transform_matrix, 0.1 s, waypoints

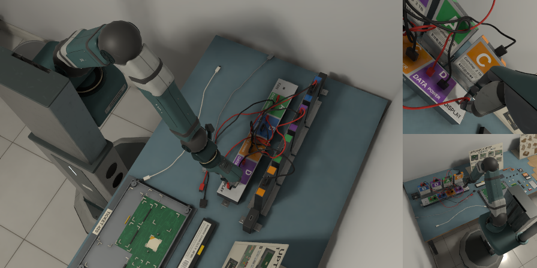R 26 -519 78, -9 5 -100, 3 -100 -5, 0, tips 15 38 124, 16 57 125, 7 46 63. Base. Camera -406 -781 1431, 35 28 -89, 49 -87 -7
matrix: 0.996 0.034 -0.085 0.026 0.038 -0.998 0.046 -0.519 -0.083 -0.049 -0.995 0.078; gripper: 0.000; thumb: 0.015 0.038 0.124; index: 0.016 0.057 0.125; middle: 0.007 0.046 0.063
base: 0.000 0.000 0.000

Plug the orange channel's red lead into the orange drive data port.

matrix: 0.996 0.025 -0.080 0.026 0.029 -0.998 0.051 -0.519 -0.079 -0.054 -0.995 0.078; thumb: 0.015 0.048 0.121; index: 0.017 0.047 0.122; middle: 0.007 0.045 0.063
